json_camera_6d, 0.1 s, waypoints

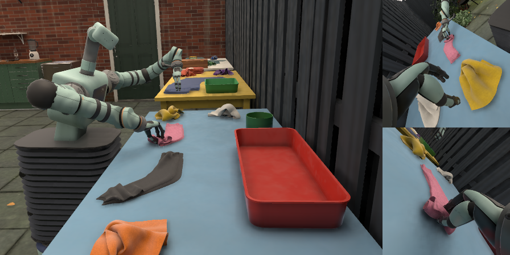R -138 50 1271, 31 81 50, 66 -56 50, 7, tips 11 26 105, 17 45 106, 3 47 106. L -78 -219 1696, 4 96 29, -16 -28 95, 50, tips 13 -8 105, 18 -71 105, 3 -71 105. Base. Camera 425, -4 -96 -29
{"right": {"position": [-0.138, 0.050, 1.271], "rotation": [-0.687, -0.175, 0.705, 0.658, -0.563, 0.500], "gripper": 0.007, "thumb": [0.011, 0.026, 0.105], "index": [0.017, 0.045, 0.106], "middle": [0.003, 0.047, 0.106]}, "left": {"position": [-0.078, -0.219, 1.696], "rotation": [-0.986, 0.087, -0.146, -0.164, -0.278, 0.946], "gripper": 0.050, "thumb": [0.013, -0.008, 0.105], "index": [0.018, -0.071, 0.105], "middle": [0.003, -0.071, 0.105]}, "base": [0.000, 0.000, 0.000]}

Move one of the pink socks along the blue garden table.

{"right": {"position": [-0.138, 0.049, 1.270], "rotation": [-0.687, -0.175, 0.705, 0.666, -0.540, 0.514], "gripper": 0.000, "thumb": [0.014, 0.041, 0.100], "index": [0.017, 0.035, 0.102], "middle": [0.004, 0.041, 0.103]}, "left": {"position": [-0.078, -0.219, 1.696], "rotation": [-0.985, 0.086, -0.151, -0.170, -0.281, 0.945], "gripper": 0.050, "thumb": [0.013, -0.008, 0.105], "index": [0.018, -0.071, 0.105], "middle": [0.003, -0.070, 0.105]}, "base": [0.000, 0.000, 0.000]}
